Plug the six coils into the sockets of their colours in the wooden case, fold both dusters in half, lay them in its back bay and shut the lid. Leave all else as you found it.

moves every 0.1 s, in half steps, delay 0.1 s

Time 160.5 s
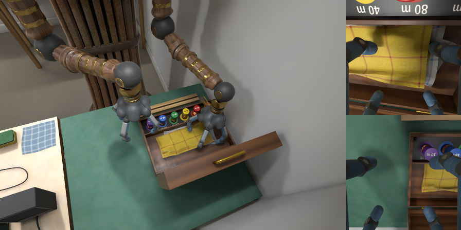C560 R480683340503600492591494459130t500425679i574500679m500575679r426500679e393641401 L560718345491597476542525587128t500574679i574500679m500426679r426500679e503642445

L491498518506500502500
L494494512504500502500
L496486506502500502500
L496476502
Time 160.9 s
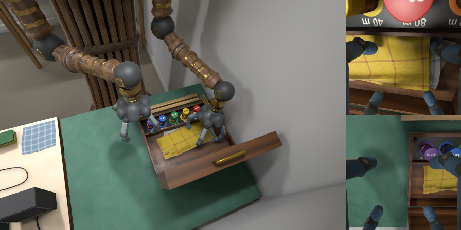C560 R480683340503600492591494459130t500425679i574500679m500575679r426500679e393641401 L559718348489597480542523588130t500575679i574500679m500426679r426500679e503642445

L496464496t500499500
L494452492498500500500
L493438486496500498500
L493434486
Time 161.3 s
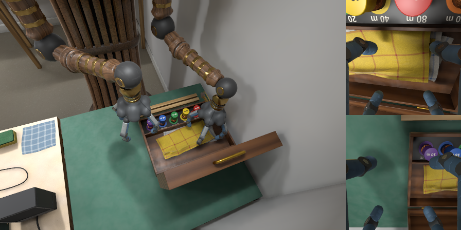C560 R480683340503600492591494459130t500425679i574500679m500575679r426500679e393641401 L559711347489597479542523588129t500575679i574500679m500426679r426500679e503642445

L494456490498500500500
hold
hold
hold
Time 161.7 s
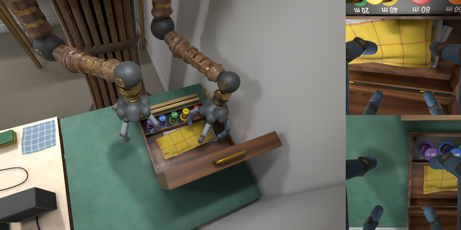C560 R480683340503600492591494459130t500425679i574500679m500575679r426500679e393641401 L558702345490597478542524588129t500575679i574500679m500426679r426500679e503642444

R490498506 L498476494498500496500t500497500i497500500m500503500r502500500
R480496509 L499450484494498494500t500492500i492500500m500508500r508500500
R469494515 L499430476490498490500t500488500i488500500m500512500r512500500
R463494516 L501416470491498488500t500488500i488500500m500512500r512500500
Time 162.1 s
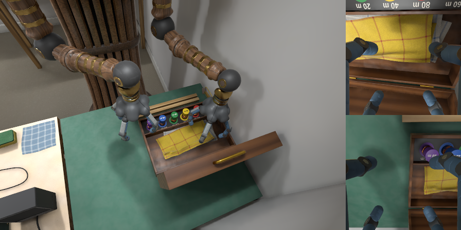C560 R477683341503600492591494459130t500425679i574500679m500575679r426500679e391642404 L558695342493597475542526587119t500570679i570500679m500430679r430500679e503642444

R461496518 L501408468491498488500t500488500i488500500m500512500r512500500
R461496518 L499406466489496486500t500488500i488500500m500512500r512500500
R461494518 L499406466489496486500t500487500i488500500m500512500r513500500
R459494520 L499406466489498488500t500487500i488500500m500512500r513500500
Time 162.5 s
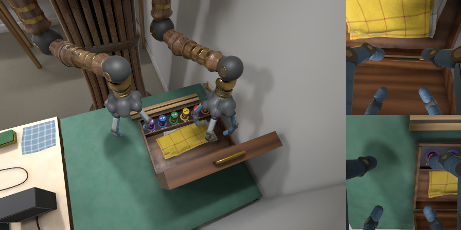C560 R470682344503600492591493459130t500425679i574500679m500575679r426500679e388642410 L559678336503595468543528586093t500556679i557500679m500443679r443500679e502641441

R457494522 L498406464489498488500t500487500i488500500m500512500r513500500
R457494522 L494406464490498490500t500487500i488500500m500512500r513500500e486492445
R453494524 L486406459492498492500t500487500i488500500m500512500r513500500
R451492528e484494549 L478410459494498494500t500487500i487500500m500512500r513500500
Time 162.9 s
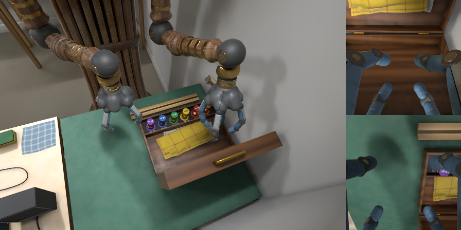C560 R460681349503600492591493459130t500425679i574500679m500575679r426500679e382641422 L559654326512591460544531584059t500537679i541500679m500459679r460500680e500640429

R449492530 L478412459496498494500t500494500i487500500m500513500r513500500
R445492532 L474412455t500494499i492500499m500511499r507500499
R433494533 L476420445i494500499m500506499r506500499
R421498533 L483432435502500500500t500496498i495500498m500504498r506500497
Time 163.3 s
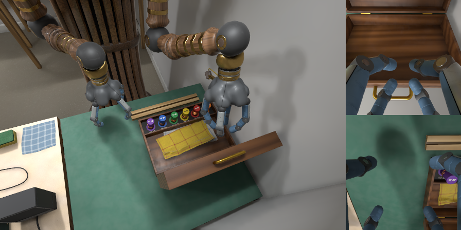C560 R450679354504600492591493459130t500425679i574500679m500575679r426500679e378640432 L555638318516590458544531584037t500528679i529500679m500472679r472500680e497637416

R413504526 L499456428504500502500t500490495i486500493m500513493r515500492
R411506518 L511480426506500502500t500499500i499500500m500501500r502500500
R423508515 L519496437506500502500t500495498i492500496m500509496r508500496
R442506510 L516500453504500500500t500490495i485500492m500515492r515500492e500470450
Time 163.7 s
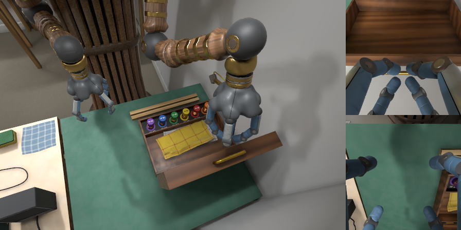C560 R432680359504600492591493459130t500425679i574500679m500575679r426500679e370634447 L555628302514591461544529585020t500520676i519500675m500481675r483500675e497628396

R468504507 L511500476502500500500t500502501i502500501m500498501r498500501e497482474
Lt500507504i509500506m500490506r489500506
hold
hold
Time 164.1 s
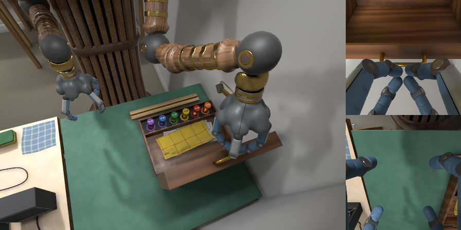C560 R424681360503600492591493459130t500425679i574500679m500575679r426500679e367632453 L557628295513592464544527586024t500523678i521500677m500479677r480500677e497623389

R500498502
Li501500500
L500500502
R502500502 L500502502
hold
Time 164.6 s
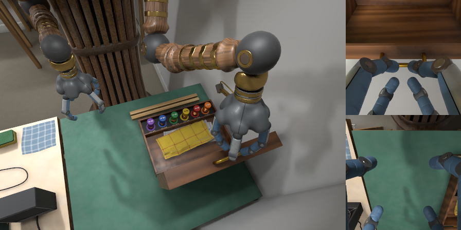C560 R424681361503600492591494459130t500425679i574500679m500575679r426500679e367632453 L557628295513592464544527586030t500525679i524500679m500475679r476500679e497623389

hold
hold
hold
Le508502500
hold
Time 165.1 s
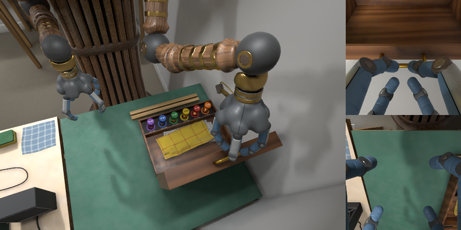C560 R424681361503600492591494459130t500425679i574500679m500575679r426500679e367632453 L557628295513592464544528586030t500525679i525500679m500475679r476500679e497624389

L500500502e514502505
hold
hold
hold
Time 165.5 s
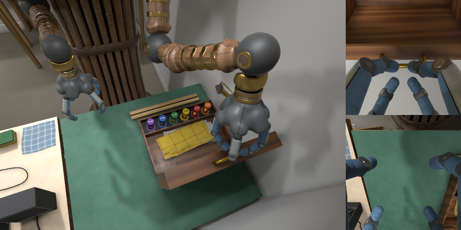C560 R424681361503600492591494459130t500425679i574500679m500575679r426500679e367632453 L558629296513592464544527586030t500525679i525500679m500475679r476500679e499624390

hold
hold
hold
L498496502
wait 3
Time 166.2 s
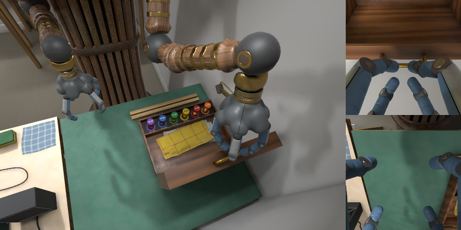C560 R424681361503600492591494459130t500425679i574500679m500575679r426500679e367632453 L557628295513592464544528586030t500525679i525500679m500475679r476500679e499624390

L502516496
L506536490
L506546488
L504542492
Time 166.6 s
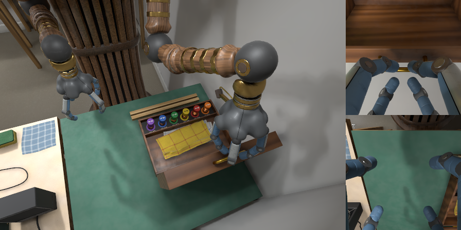C560 R424681361503600492591494459130t500425679i574500679m500575679r426500679e367632453 L558635293513592464544527586030t500525679i525500679m500475679r476500679e499625392

L493522520
L482498551
L473488573
L471490583
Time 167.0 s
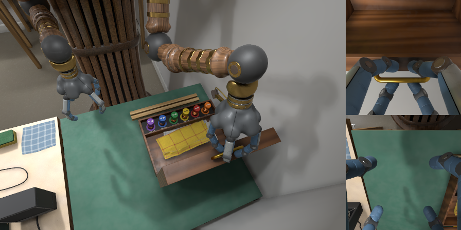C560 R424681360503600492591494459130t500425679i574500679m500575679r426500679e367632453 L555637302514592463544528586030t500525679i525500679m500474679r475500679e498630400

L468494593
L466500597m501501499
L466510601
L466516601r501501499
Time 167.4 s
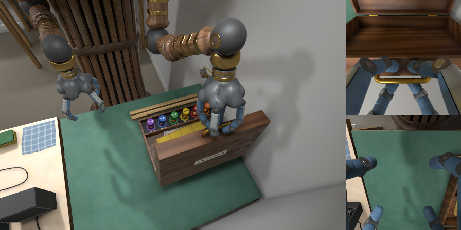C560 R424681361503600492591494459130t500425679i574500679m500575679r426500679e367632453 L548637322514592463544528585030t500525679i525500679m500475679r475500679e498637419

L466524601m500501499r501500499
L466532599
L466538593m500501500
L468544589m500500501
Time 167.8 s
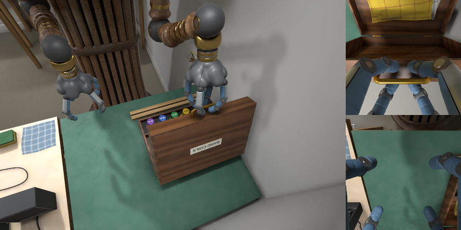C560 R424681361503600492591494459130t500425679i574500679m500575679r426500679e367632453 L541642341514592463544528586029t500525679i525500679m500476678r476500678e500641439

L470550585498500500500
L473554583496500500500e502484646
L473560579496500500500e476476639
L471566575494500500500e468466637
